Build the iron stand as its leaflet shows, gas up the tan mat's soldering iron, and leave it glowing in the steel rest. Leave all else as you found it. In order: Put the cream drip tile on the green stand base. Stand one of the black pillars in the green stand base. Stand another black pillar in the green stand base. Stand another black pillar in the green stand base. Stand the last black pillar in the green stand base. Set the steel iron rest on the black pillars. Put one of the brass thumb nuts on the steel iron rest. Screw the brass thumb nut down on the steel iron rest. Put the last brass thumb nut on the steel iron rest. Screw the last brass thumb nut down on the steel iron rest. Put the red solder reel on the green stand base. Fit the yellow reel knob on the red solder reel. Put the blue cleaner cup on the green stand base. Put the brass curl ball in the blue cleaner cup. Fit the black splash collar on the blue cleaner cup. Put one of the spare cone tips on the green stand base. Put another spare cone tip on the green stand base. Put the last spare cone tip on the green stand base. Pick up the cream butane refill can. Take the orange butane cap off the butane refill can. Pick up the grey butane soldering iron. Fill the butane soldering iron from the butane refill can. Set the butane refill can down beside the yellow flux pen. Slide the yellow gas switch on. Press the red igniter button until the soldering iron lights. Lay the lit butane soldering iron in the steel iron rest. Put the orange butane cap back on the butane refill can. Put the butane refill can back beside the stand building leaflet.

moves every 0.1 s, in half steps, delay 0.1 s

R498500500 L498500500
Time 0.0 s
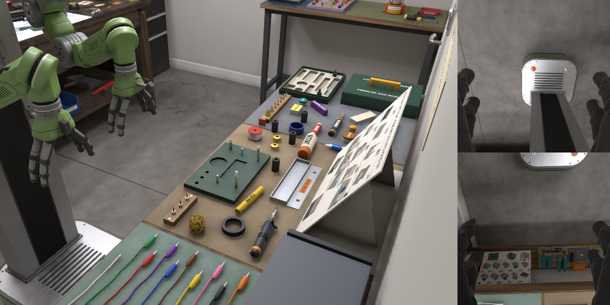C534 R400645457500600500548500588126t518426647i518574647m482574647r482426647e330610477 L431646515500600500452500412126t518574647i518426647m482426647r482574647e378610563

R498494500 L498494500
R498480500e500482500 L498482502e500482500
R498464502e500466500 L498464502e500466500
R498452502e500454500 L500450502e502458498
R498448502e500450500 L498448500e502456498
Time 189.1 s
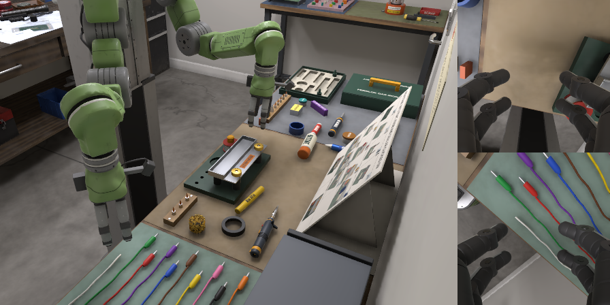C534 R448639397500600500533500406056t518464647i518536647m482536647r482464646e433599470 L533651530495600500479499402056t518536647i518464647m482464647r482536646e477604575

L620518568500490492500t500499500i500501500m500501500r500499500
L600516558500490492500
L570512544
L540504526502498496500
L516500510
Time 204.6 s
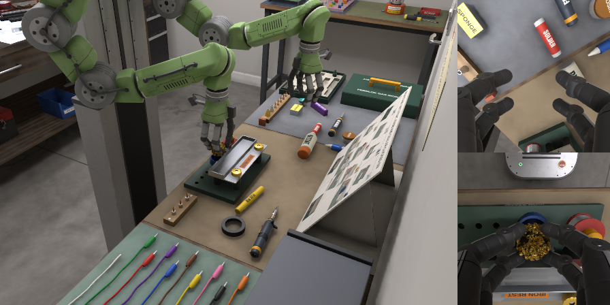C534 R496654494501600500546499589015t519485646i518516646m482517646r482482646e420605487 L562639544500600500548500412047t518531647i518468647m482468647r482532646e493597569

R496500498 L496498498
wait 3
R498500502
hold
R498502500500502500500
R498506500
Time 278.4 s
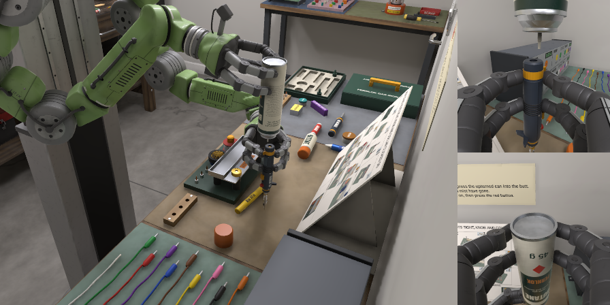C534 R524574430588525460459500409036t518475646i518527645m482528646r482474646e408605445 L525623431502500400400500498015t518514645i518483645m482484645r482515645e456612529

R498498500
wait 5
R496498502 L496498500
hold
hold
L496496500
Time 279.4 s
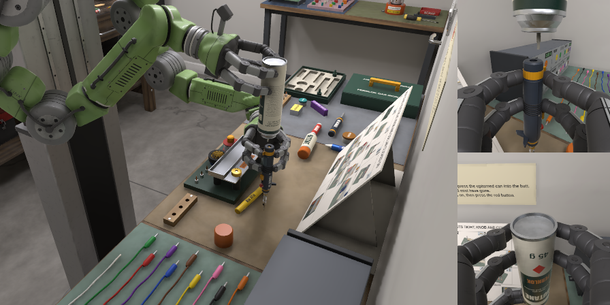C534 R524574430588525460459500409036t518475646i518527645m482528646r482474646e408605444 L525623431502500400400500498015t518514645i518483645m482484645r482515645e456612529

L496494500
L494490500
L492486500
L492486502
L494488502
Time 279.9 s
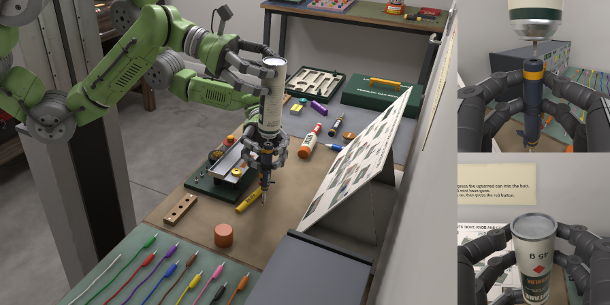C534 R524574430588525460459500409036t518475646i518527645m482528646r482474646e408605445 L524621431502500400400500498015t518514645i518483645m482484645r482515645e455612530

L496490500
L498490500
L500488500
L500486502
L500482500
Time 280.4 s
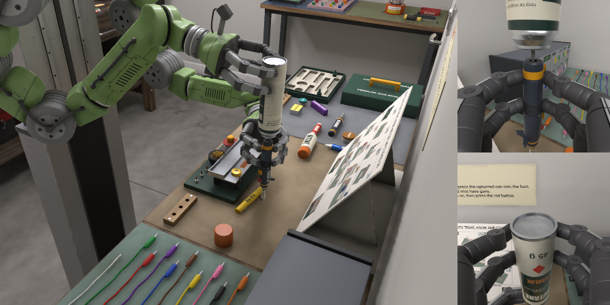C534 R524573430588524460459500409036t518475646i518527645m482528645r482474646e408605445 L523619431502500400400500498015t518515645i518483645m482484645r482515645e455612530

L500480500
L500480500
L500482502
hold
L500488500
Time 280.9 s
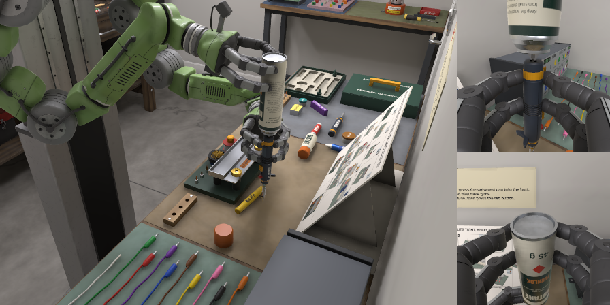C534 R524572430589523460459500409036t518475646i518527645m482527645r482474646e408605445 L524616431502501400400500498015t518515645i518483645m482484645r482515645e455611530

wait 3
L498492502
Lt501465478i500549461m500549461r500453465
L500492504
L502492506
hold
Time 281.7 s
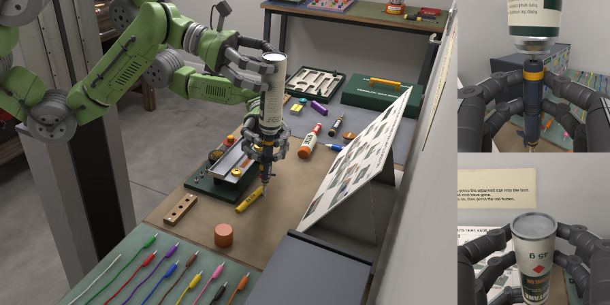C534 R524572430589523460459500409036t518475646i518527645m482527645r482474646e408605445 L524616431502500400400500498015t518515645i518483645m482484645r482515645e455611530

L500492504
hold
hold
hold
hold
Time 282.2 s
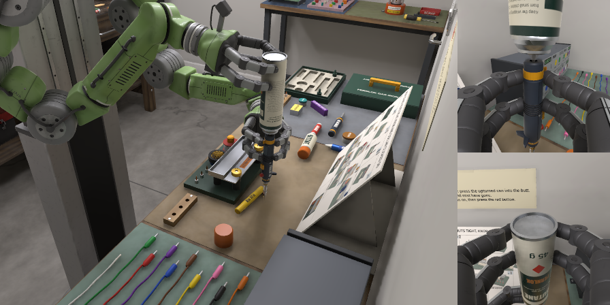C534 R524572430589523460459501409036t518475646i518527645m482527645r482474646e408605445 L524616431502500400400500498015t519515645i518484645m482484645r482515645e455611530

hold
hold
hold
hold
hold
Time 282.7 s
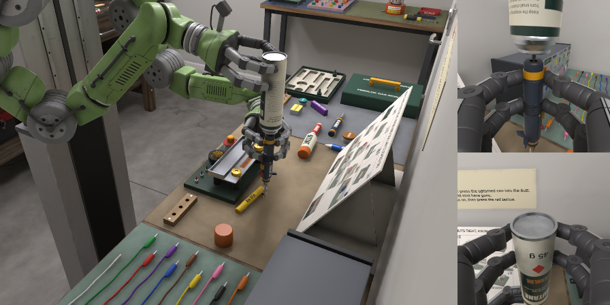C534 R524572430589523460459501409036t518475646i518527645m482527645r482474646e408605445 L524616431502500400400500498015t519515645i518484645m482484645r482515645e455611530

hold
L496494500
hold
L496494498
L496492498
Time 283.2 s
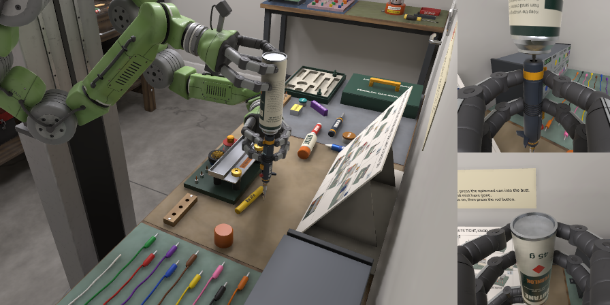C534 R524572430589523460459500409036t518475646i518527645m482527645r482474646e408605445 L524616431502500400400500498015t519515645i518483645m482484645r482515645e455611530

hold
hold
L496494500
hold
hold
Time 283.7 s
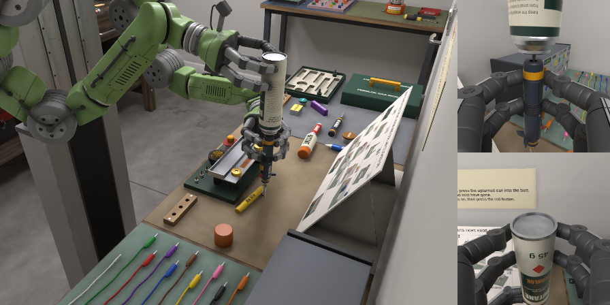C534 R524572430589523460459500409036t518475646i518527645m482527645r482474646e408605445 L524616431502500400400500498015t519515645i518483645m482484645r482515645e455611530

hold
hold
L498492502
hold
hold
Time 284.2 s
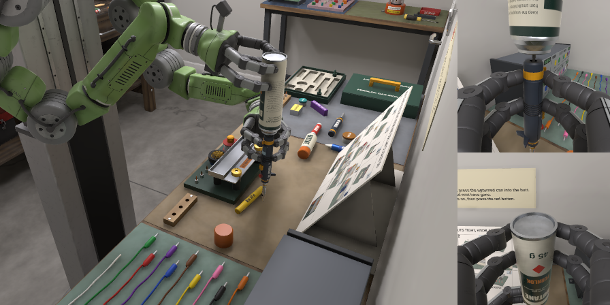C534 R524572430589523460459500409036t518475646i518527645m482527645r482474646e408605445 L524616431502500400400500498015t519515645i518483645m482484645r482515645e455611530

hold
hold
hold
hold
hold
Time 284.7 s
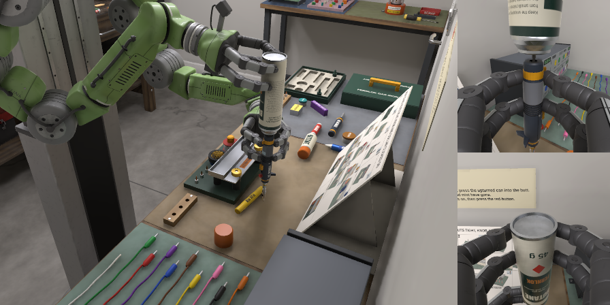C534 R524572430589523460459500409036t518475646i518527645m482527645r482474646e408605445 L524616431502500400400500498015t519515645i518483645m482484645r482515645e455611530

hold
hold
hold
hold
hold
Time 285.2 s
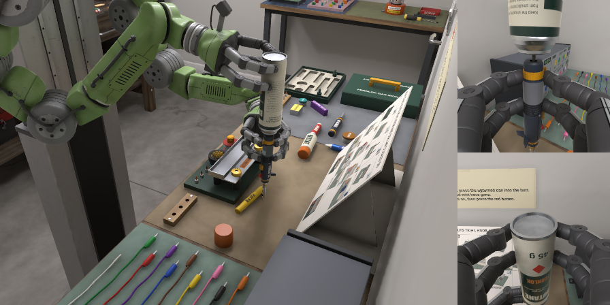C534 R524572430589523460459500409036t518475646i518527645m482527645r482474646e408605445 L524616431502500400400500498015t519515645i518483645m482484645r482515645e455611530

hold
hold
hold
hold
hold
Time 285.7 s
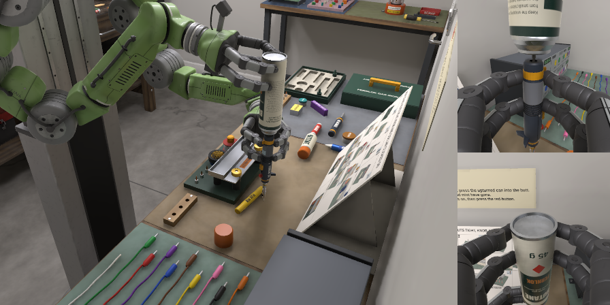C534 R524572430589523460459500409036t518475646i518527645m482527645r482474646e408605445 L524616431502500400400500498015t519515645i518483645m482484645r482515645e455611530

hold
hold
hold
hold
hold
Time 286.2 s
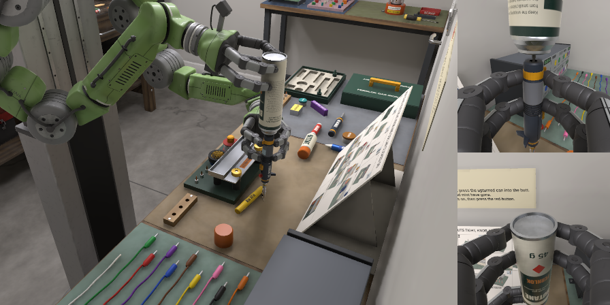C534 R524572430589523460459500409036t518475646i518527645m482527645r482474646e408605445 L524616431502500400400500498015t519515645i518483645m482484645r482515645e455611530

hold
hold
hold
hold
hold
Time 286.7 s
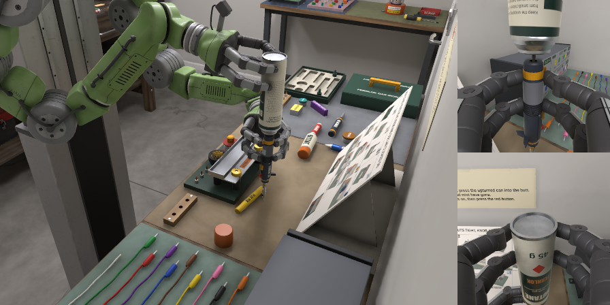C534 R524572430589523460459500409036t518475646i518527645m482527645r482474646e408605445 L524616431502500400400500498015t519515645i518483645m482484645r482515645e455611530

hold
L496494498
hold
hold
L498492500
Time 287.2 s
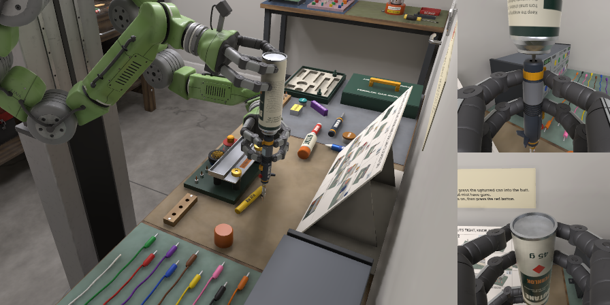C534 R524572430589523460459500409036t518475646i518527645m482528645r482474646e408605445 L524616430502500400400500498015t519515645i518483645m482484645r482515645e455611530

hold
hold
hold
Lt500466479
hold
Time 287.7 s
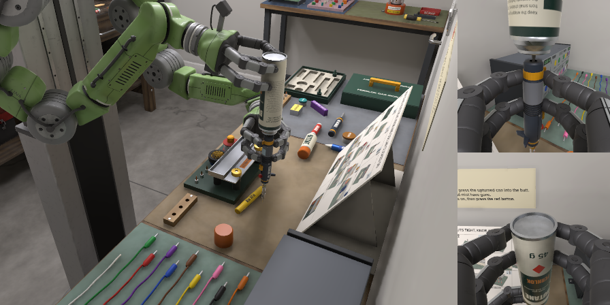C534 R524572430589523460459500409036t518475646i518527645m482528645r482474646e408605445 L524616430502500400400500498015t518515645i518483645m482484645r482515645e455611530

hold
hold
hold
hold
hold
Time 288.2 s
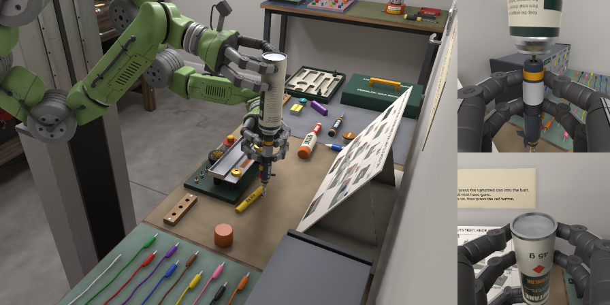C534 R524572430589523460459500409036t518475646i518527645m482528645r482474646e408605445 L524616430502500400400500498015t518515645i518484645m482484645r482515645e455611530

hold
hold
hold
hold
hold
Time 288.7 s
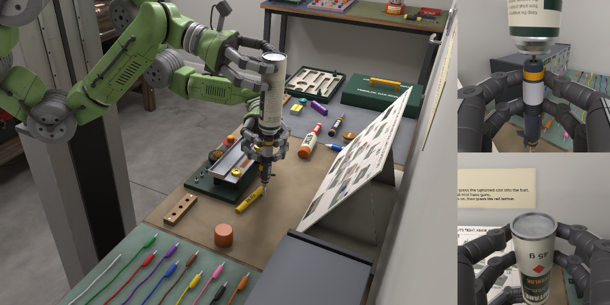C534 R524572430589523460459500409036t518475646i518527645m482528645r482474646e408605445 L524616430502500400400500498015t518515645i518484645m482484645r482515645e455611530

hold
L500494502
hold
hold
hold
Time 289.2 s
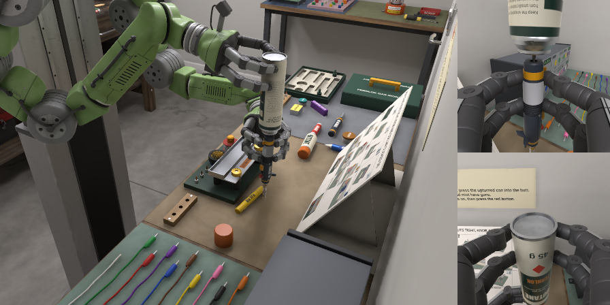C534 R524572430589523460459500409036t518475646i518527645m482527645r482474646e408605445 L524616431502500400400500498015t518515645i518484645m482484645r482515645e455611530

hold
hold
hold
hold
hold
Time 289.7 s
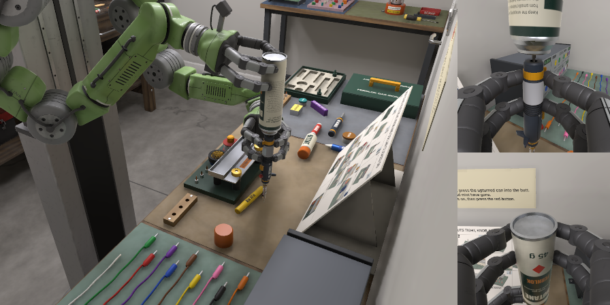C534 R524572430589523460459500409036t518475646i518527645m482527645r482474646e408605445 L524616431502500400400500498015t518515645i518484645m482484645r482515645e455611530

hold
hold
hold
hold
hold
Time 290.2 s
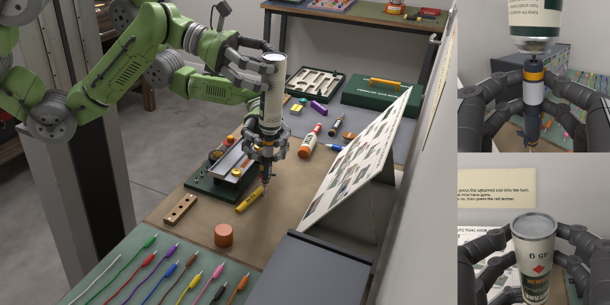C534 R524572430589523460459500409036t518475646i518527645m482527645r482474646e408605445 L524616431502500400400500498015t518515645i518484645m482484645r482515645e455611530

hold
hold
hold
hold
hold
